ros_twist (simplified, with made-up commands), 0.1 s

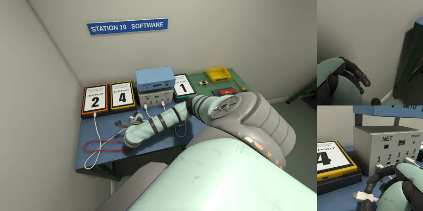R 419 -220 40, 65 7 -75, 16 -99 5, 2, tips 14 28 90, 20 48 92, 6 38 52. L 174 172 7, 19 -58 -80, -69 -66 31, 14, tips 14 -21 90, 14 -58 91, 5 -37 62. Base. Head -44 51. Camera 66 -53 657, 42 -43 -80, -69 -72 3

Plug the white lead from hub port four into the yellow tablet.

right_twist: {linear: {x: 0.048, y: 0.022, z: -0.001}, angular: {x: -0.05, y: -0.01, z: -0.71}}
right_gripper: {position: 0.000}
right_thumb: {thumb_x: 0.003, thumb_y: -0.009, thumb_z: 0.010}
right_index: {index_x: 0.000, index_y: 0.000, index_z: 0.000}
right_middle: {middle_x: 0.000, middle_y: 0.000, middle_z: 0.000}
left_twist: {linear: {x: 0.000, y: 0.000, z: 0.000}, angular: {x: 0.00, y: 0.00, z: 0.00}}
left_gripper: {position: 0.014}
left_thumb: {thumb_x: 0.000, thumb_y: 0.000, thumb_z: 0.000}
left_index: {index_x: 0.000, index_y: 0.000, index_z: 0.000}
left_middle: {middle_x: 0.000, middle_y: 0.000, middle_z: 0.000}
cmd_vel: {linear: {x: 0.000, y: 0.000}, angular: {z: 0.00}}
head: {pan: 0.00, tilt: 0.00}
